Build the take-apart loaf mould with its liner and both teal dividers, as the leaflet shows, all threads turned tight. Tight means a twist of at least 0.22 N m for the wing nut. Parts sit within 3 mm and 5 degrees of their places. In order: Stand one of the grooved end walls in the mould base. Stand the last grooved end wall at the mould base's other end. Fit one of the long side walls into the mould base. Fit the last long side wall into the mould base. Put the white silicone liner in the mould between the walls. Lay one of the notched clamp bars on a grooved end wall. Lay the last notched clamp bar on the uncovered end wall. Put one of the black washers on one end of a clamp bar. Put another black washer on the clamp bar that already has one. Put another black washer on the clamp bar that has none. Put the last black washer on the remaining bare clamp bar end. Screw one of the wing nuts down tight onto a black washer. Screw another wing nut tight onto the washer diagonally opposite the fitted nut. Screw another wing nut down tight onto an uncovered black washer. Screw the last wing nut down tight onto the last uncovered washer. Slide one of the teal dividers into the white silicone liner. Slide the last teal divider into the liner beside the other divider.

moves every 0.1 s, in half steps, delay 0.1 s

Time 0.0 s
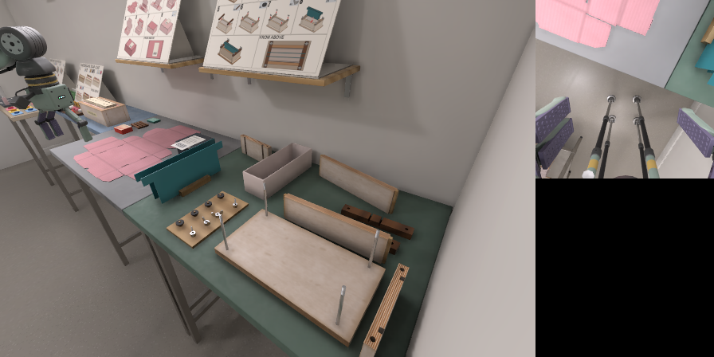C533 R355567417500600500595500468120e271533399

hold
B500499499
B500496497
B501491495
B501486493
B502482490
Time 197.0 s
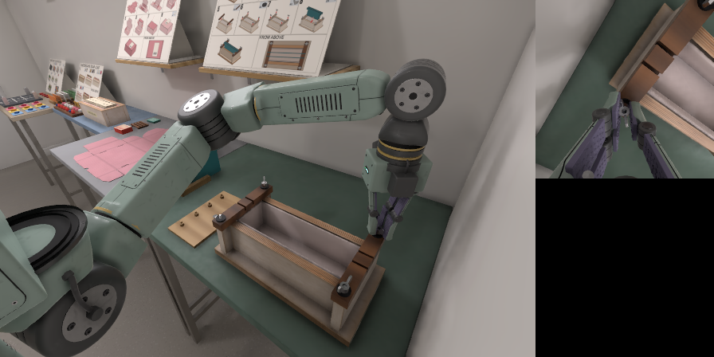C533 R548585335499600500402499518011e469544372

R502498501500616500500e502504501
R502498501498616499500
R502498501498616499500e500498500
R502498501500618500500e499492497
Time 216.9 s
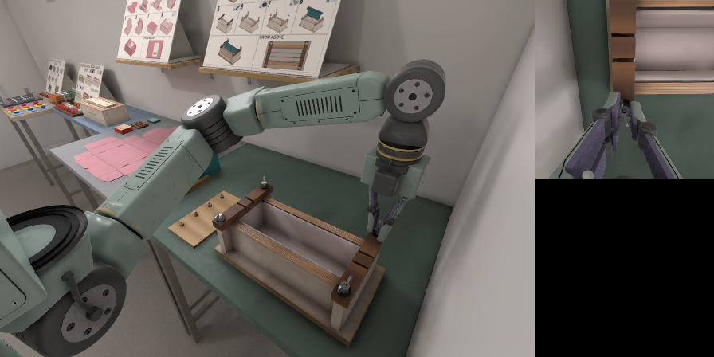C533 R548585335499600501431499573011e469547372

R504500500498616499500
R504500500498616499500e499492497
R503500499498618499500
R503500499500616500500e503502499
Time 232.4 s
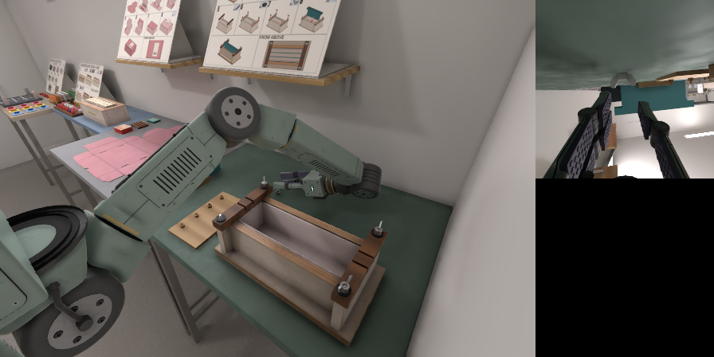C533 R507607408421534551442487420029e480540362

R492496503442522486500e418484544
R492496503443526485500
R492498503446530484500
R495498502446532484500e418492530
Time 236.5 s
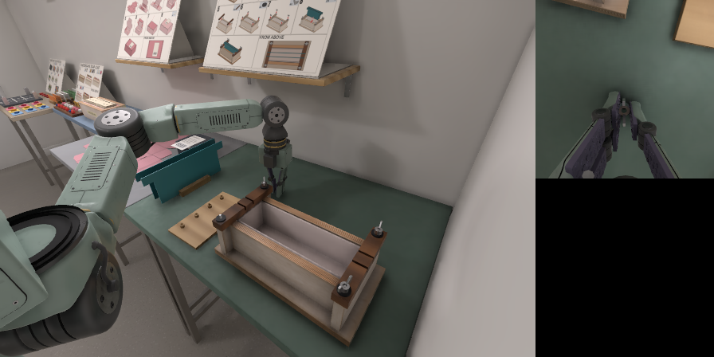C533 R501613409500600500410500544011e414552384

R439440447500468500500
R428430436497462501500e426460465
R427426429497458501500e428482469
R429426421497456501500e431478463
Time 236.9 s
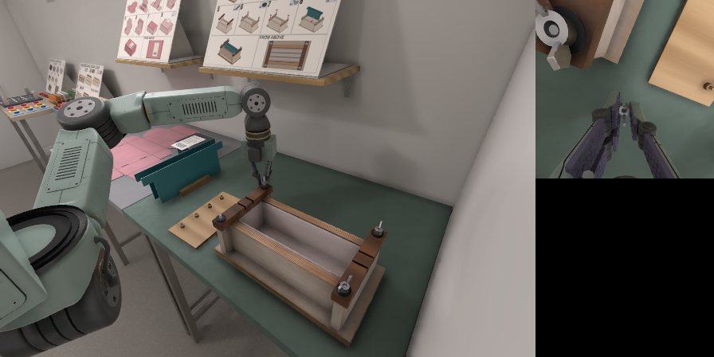C533 R489601398501600501403500523011e401544378

R437430413497456503500e440460454
R447434405497456503500e452476465
R460442396497456501500e462482469
R469454391497456501500e471472467
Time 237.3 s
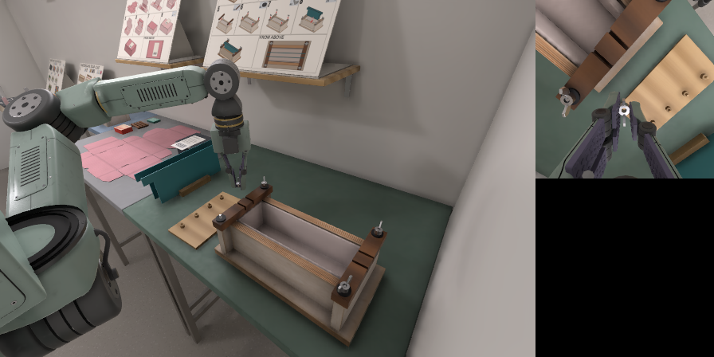C533 R476585379501600501401501490011e387538369

R479468398497460503500e486484483
R487482410497468501500e494494493
R492496432497476501500e501502503
R495504454497484501500e506514511
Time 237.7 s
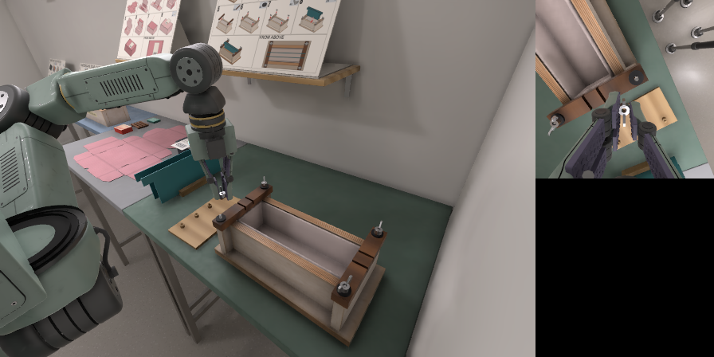C533 R471578357500600501408501461011e382535364

R498512475497492501500e506514511
R500516491e501510507
R499510497
hold
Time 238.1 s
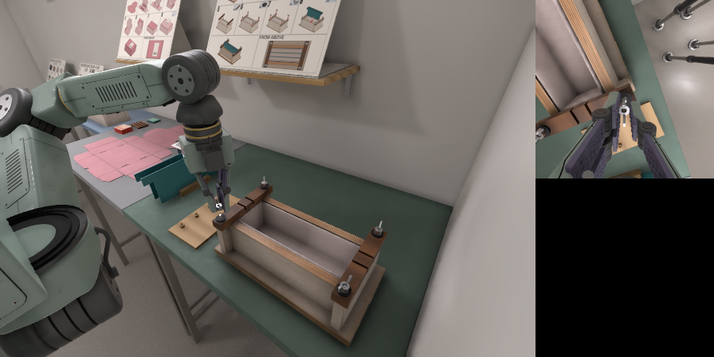C533 R470580351500600500411500454011e383537366

hold
R500506500
R500512500
R500512500501500498500
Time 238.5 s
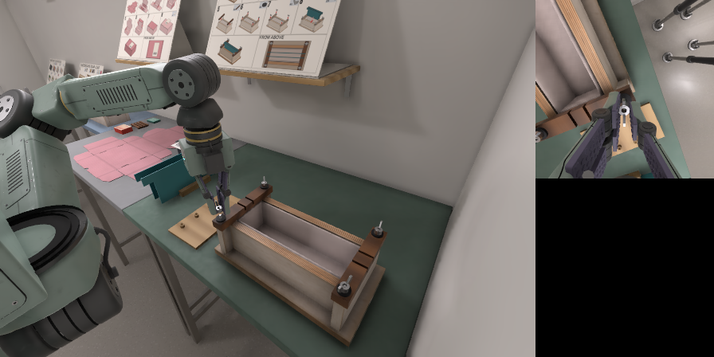C533 R470581351499600500411499454011e383537366

R500512500
R500510500
R500508500
R500506500
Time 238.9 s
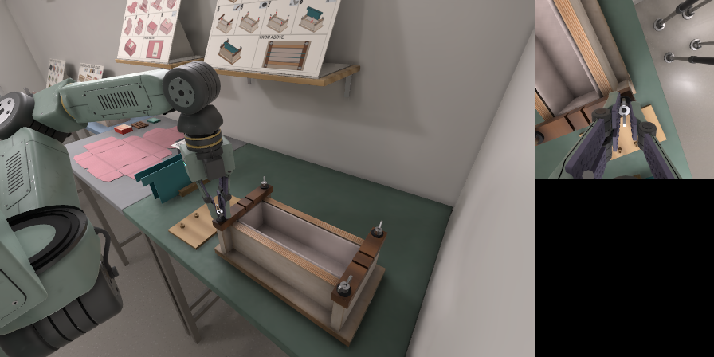C533 R470583351500600500411500454011e382538366

R500504500500506500500
R500502500500546500500
R502500501500586500500
R502500501500604500500e519544531
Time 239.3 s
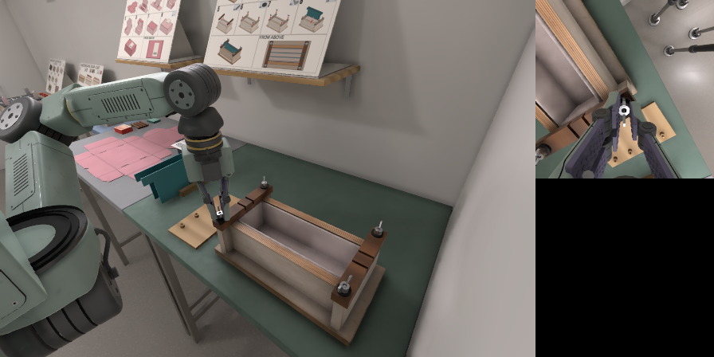C533 R470584351500600500403500477011e383541368

R502500501500608500500e507514510
R502500501500608500500e500500500
R502500501500608500500e496496498
R502500501500608500500e501502503
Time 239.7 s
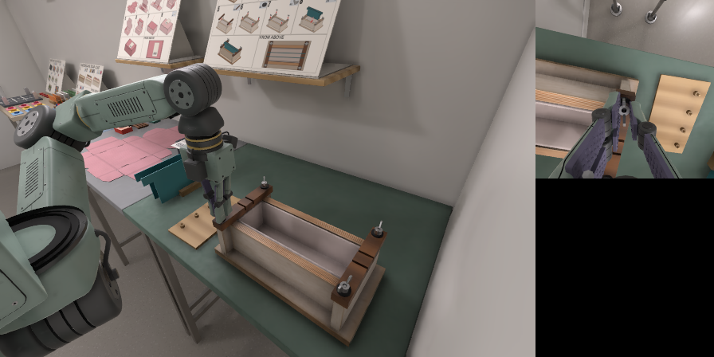C533 R470584351500600500417500555011e385547372

R502500501500610500500e500498500
R502500501500608500500e500500500
R503500499500606500500e501502503
R503500499500608500500e501502503
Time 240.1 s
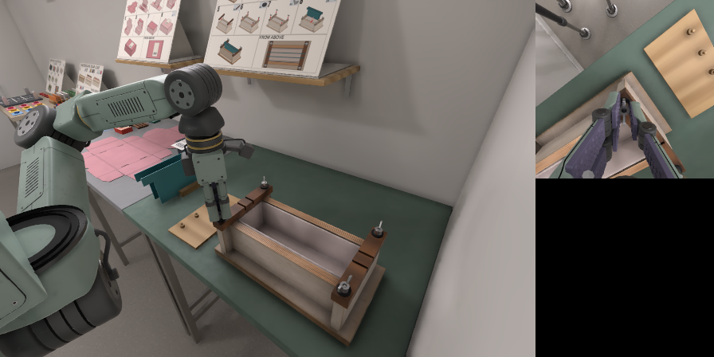C533 R470584351500600500485500599011e385546372

R503500499500606500500e498496499
R503500499500606500500e501502503
R503500499501608498500e500500500
R501500498500610500500e500500500
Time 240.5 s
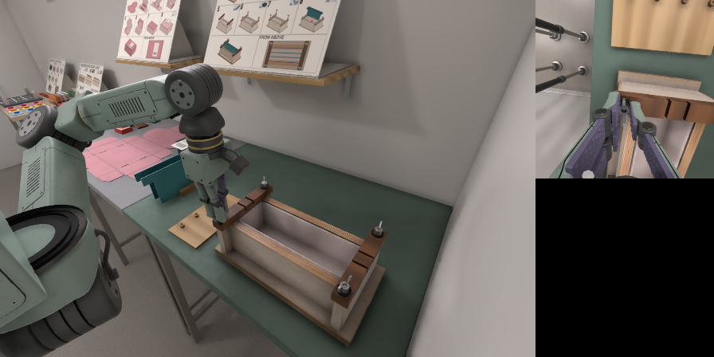C533 R470584351500600500553500585011e386547373

R501500498500606500500e500500500
R501500498500608500500e497494497
R501500498500610500500e499494497
R501500498500608500500e502508505
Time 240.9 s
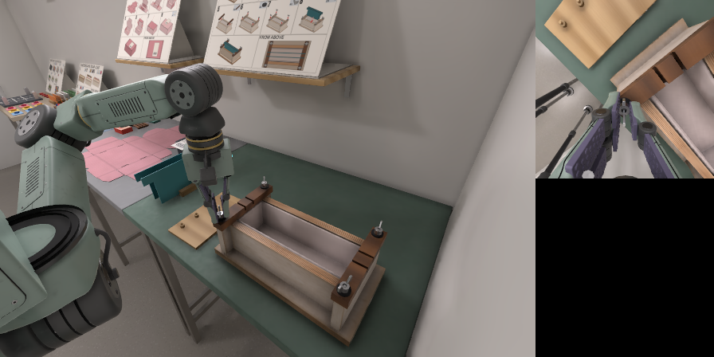C533 R470584351500600500600500507011e386546372

R501500498500608500500e501504503
R501500498500610500500e499502502
R500500500500608500500e498500499
R500500500500608500500e495494496
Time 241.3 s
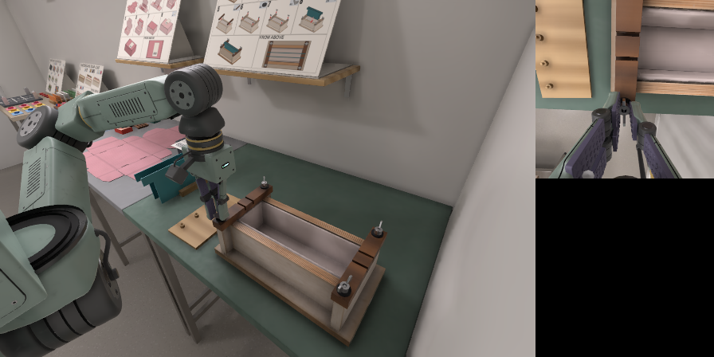C533 R470584351500600500580500440011e386547373

R500500500500602500500e505514509
R500500500500562500500
R500500500500522500500
hold
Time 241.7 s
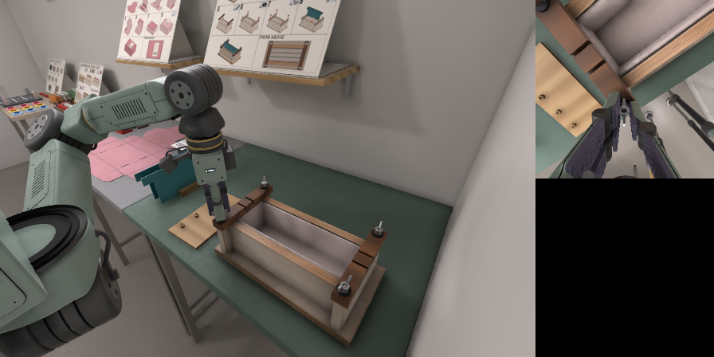C533 R470584351500600500523500403011e387549374

hold
R500500500500500500510
hold
hold
hold
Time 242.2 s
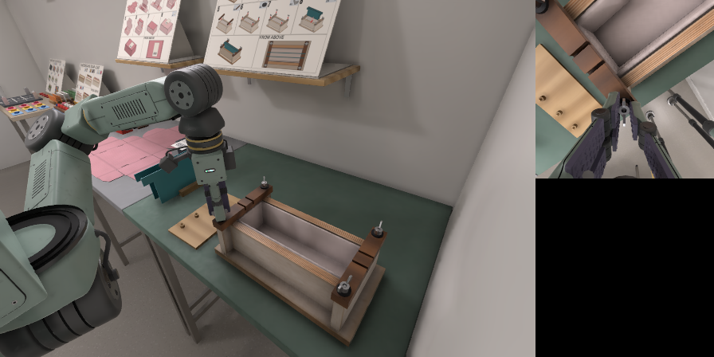C533 R470584351500600500523500403015e387550374

hold
hold
R500500500500474500518
R502500501500428500500e478448468
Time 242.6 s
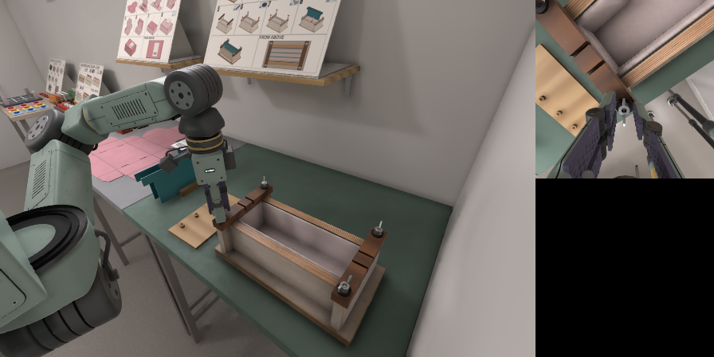C533 R470584351500600500525500403022e387550374

R502500501500396500500
R500498500500388500500e481450465
R500500500501390498500e491480482
R500500500501390498500e494494493
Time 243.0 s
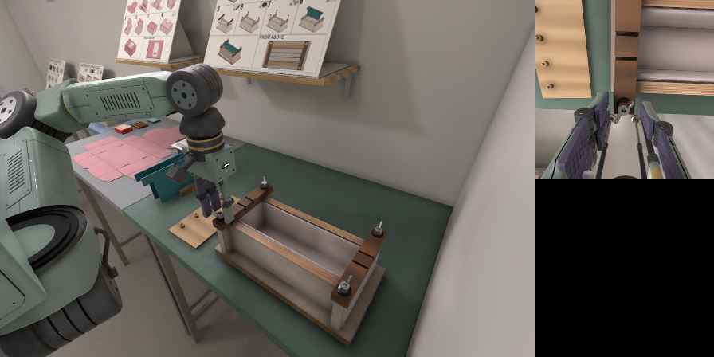C533 R470584351500600500585500447039e383538367

R500500500498386499500e497496497
R499500502498386499500e497496497
R499500502500386500500e499498497
R500500500500390500500e500502500
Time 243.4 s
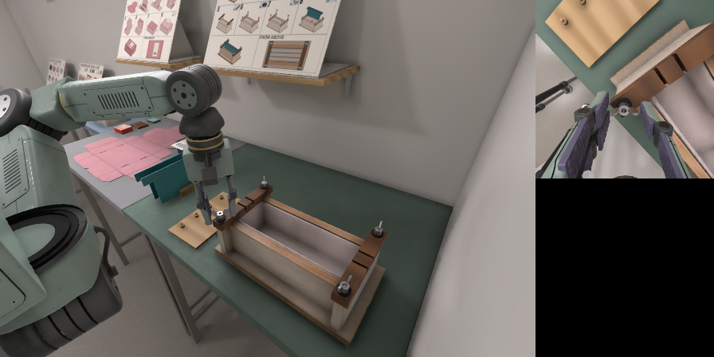C533 R470585351500600500595500531039e382537366

R500500500500388500500e501504503
R500500500500388500500e502506505
R500500500500388500500e502506505
R500500500500386500500e499504502
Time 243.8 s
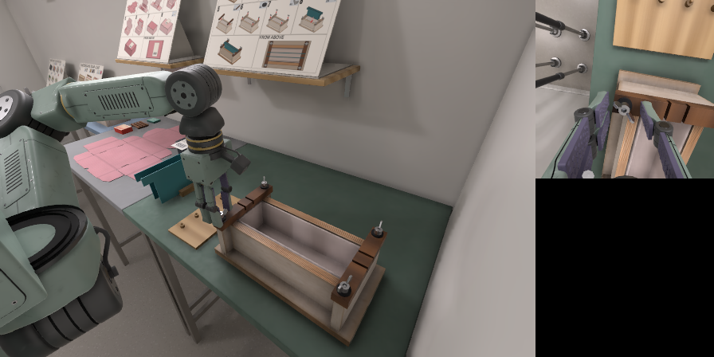C533 R470585351500600500539500592039e382537366

R500500500500388500500e498500499
R500500500500388500500e496498498
R500500500500388500500e497496497
R498500499500386500500e495496496
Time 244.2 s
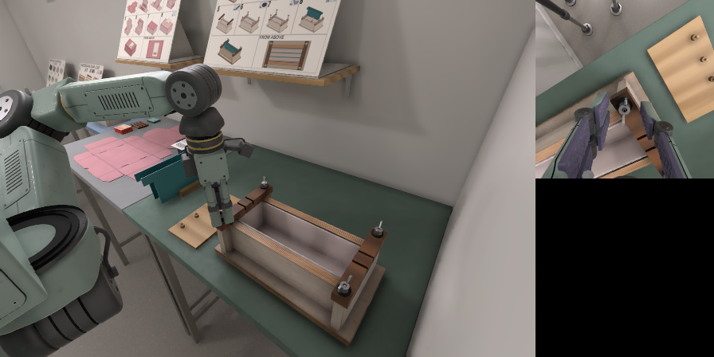C533 R470585351500600500456500590039e382537366

R498500499500386500500e497496497
R500500500500388500500e497500501
R500500500500388500500e499502502
R500500500500388500500e500506504
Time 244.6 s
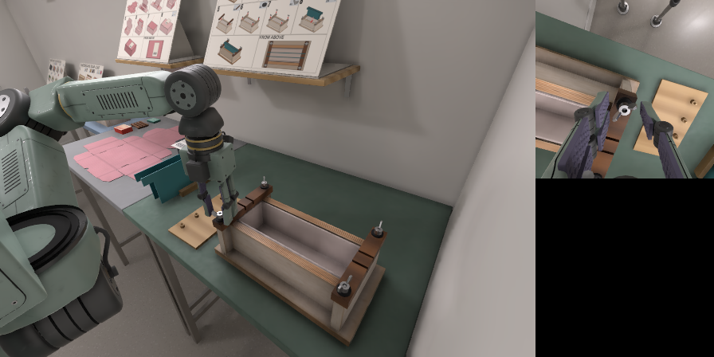C533 R470585351500600500403500525039e382537365

R500500500500386500500e502508505
R501500498498388499500e498494495
R501500498498388499500e496486489
R500500500500390500500e498492495
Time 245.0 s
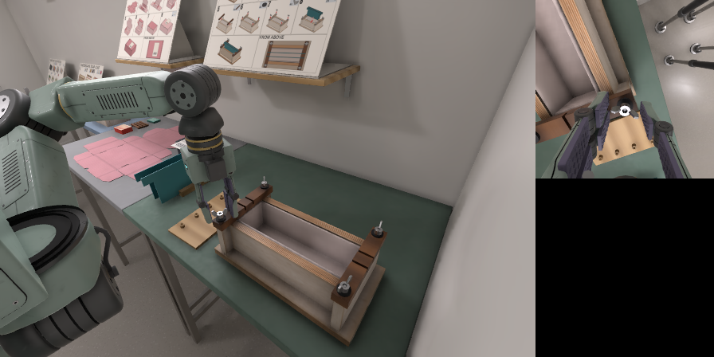C533 R470585351501600500418500442039e382537365

R500500500500412500461e500500500
R500500500500458500500
R500500500500490500500
hold
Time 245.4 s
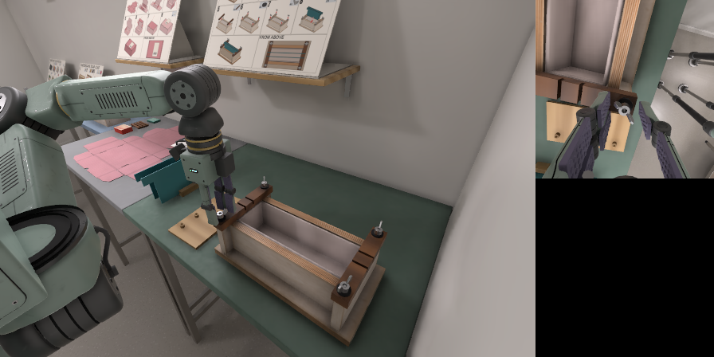C533 R470585351500600500457500410033e381536364

hold
hold
hold
hold
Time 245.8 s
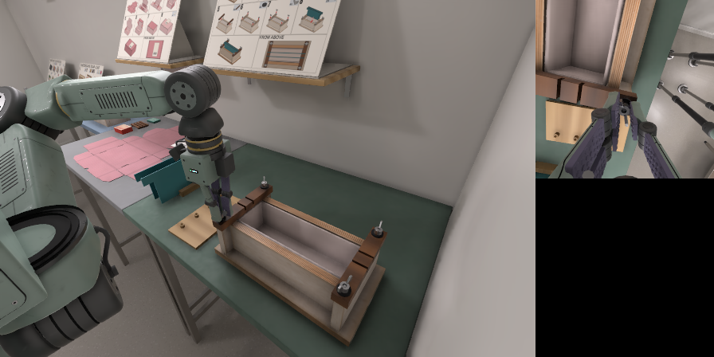C533 R470585351500600500457500410012e381535364

hold
hold
hold
hold
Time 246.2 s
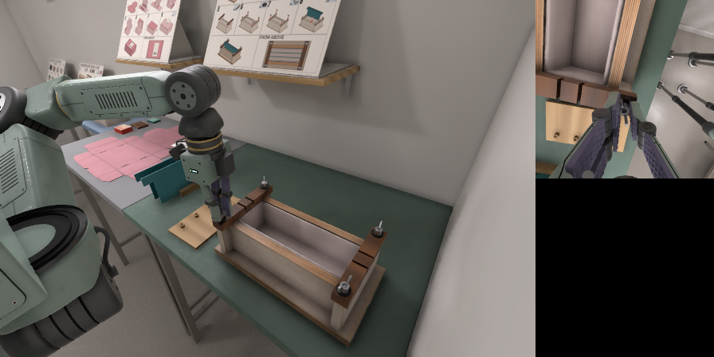C533 R470585351500600500457500410011e381535364

R500498500500546500500
R500498500500594500500e522564548
R500498500500608500500e521556541
R500498500500610500500e512530521
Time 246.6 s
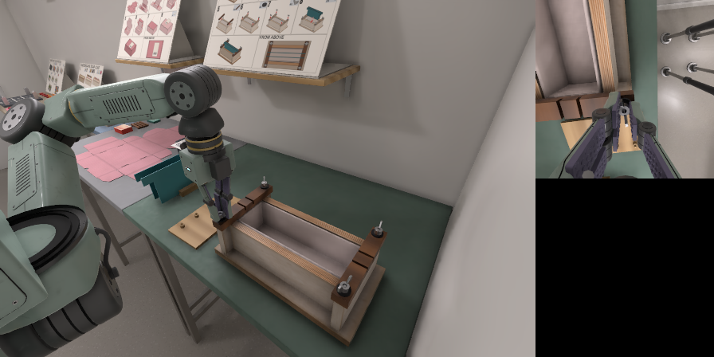C533 R470585351500600500422500438011e383542369

R500498500501610498500e505516509
R501498503500612500500e502508505
R502498501500610500500e500498500
R502498501501610498500e498500499
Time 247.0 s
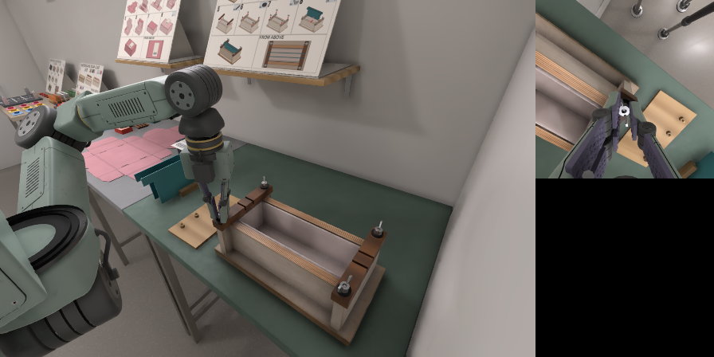C533 R470585351500600500401500516011e385547372

R502498501501612498500e497496497
R502498501501608498500e500502500
R502498501501606498500e500502500
R502498501500612500500e501502503
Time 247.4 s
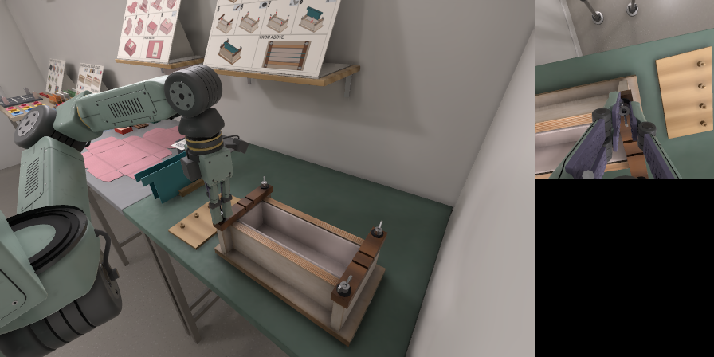C533 R470585351500600500446500584011e385547372

R502498501500610500500e500498500
R502498501498610499500e497494497
R503498499500610500500e500498500
R503498499500610500500e504508506
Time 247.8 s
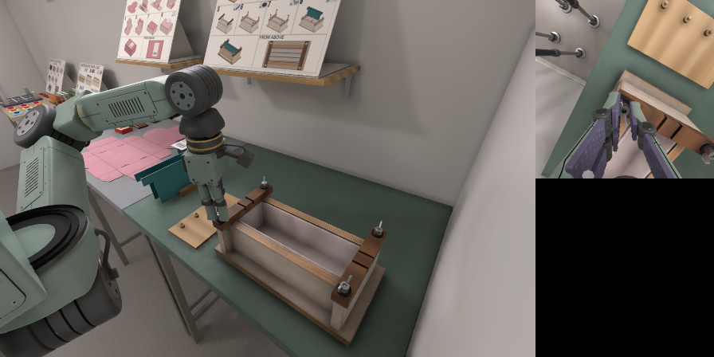C533 R470585351500600500527500596011e385546372

R503498499498612499500e501504503
R503498499500612500500e499500502
R501498498500608500500e500500500
R501498498500608500500e499496497
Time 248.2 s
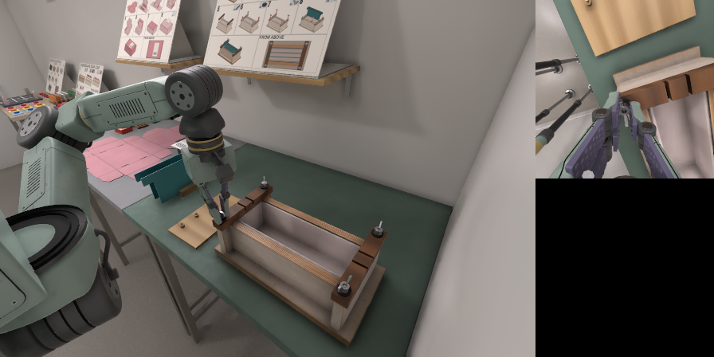C533 R470585351500600500590500544011e386547373

R501498498500608500500e500498500
R501498498500608500500e499494497
R501498498500610500500e502500501
R501498498500610500500e500500500
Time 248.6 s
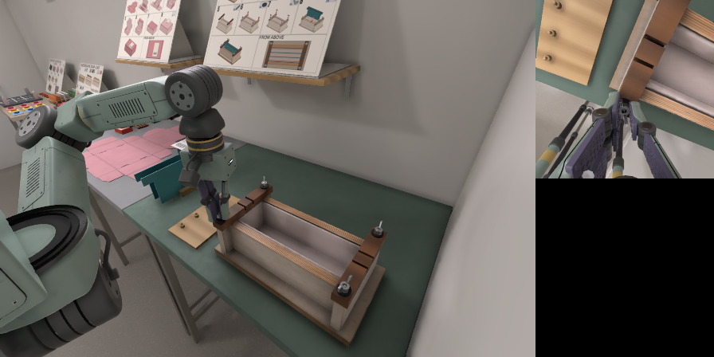C533 R470585351500600500593500463011e385547372

R500498500500610500500e500500500
R500498500500608500500e500500500
R500498500500612500500e511522514
R500498500500604500500
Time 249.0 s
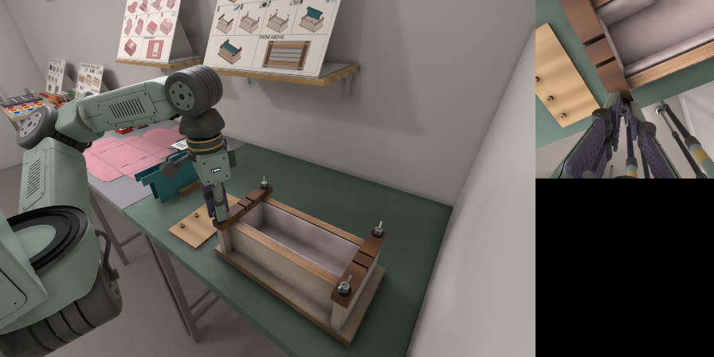C533 R470585351500600500535500406011e386547373

R500498500500562500500
hold
hold
hold
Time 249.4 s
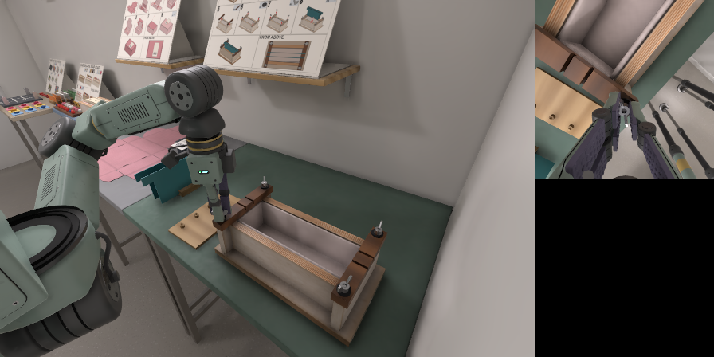C533 R470585351500600500497500400011e389555377

hold
R500498500500500500510
hold
hold
hold
